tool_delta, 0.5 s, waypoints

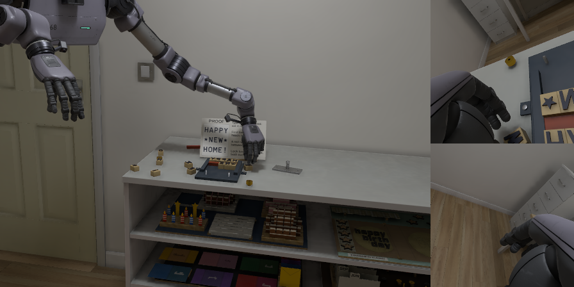R -361 213 1042, 0 100 0, 77 0 -64, 96, tips 15 -12 123, 26 105 124, 5 106 125, -16 106 122, -40 102 103. L 152 511 1675, -1 100 1, -30 -1 96, 32, tips 15 -23 125, 23 -71 125, 5 -70 126, -11 -40 66, -27 -38 59. Base. Camera 558, 1 26 97, 100 -4 0

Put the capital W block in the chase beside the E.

R500500500 L499500522501499500499t500499500i500501500m500501500r500500500l500500500 B500500500
